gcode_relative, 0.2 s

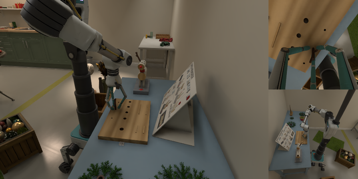R 331 -173 20, 0 1 -100, -99 -17 0, 26, tips 0 -19 199, 17 9 199, -17 10 199. Base. Camera 649 -829 511, -26 85 -46, 95 30 1

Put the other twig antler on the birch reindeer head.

G91 G1 X0.0 Y0.0 Z0.0 A0.0 B0.0 C0.0 S9.7
M100 (thumb) 0.0 3.0 0.0
M100 (index) -2.6 -1.3 0.0
M100 (middle) 2.4 -1.7 0.0
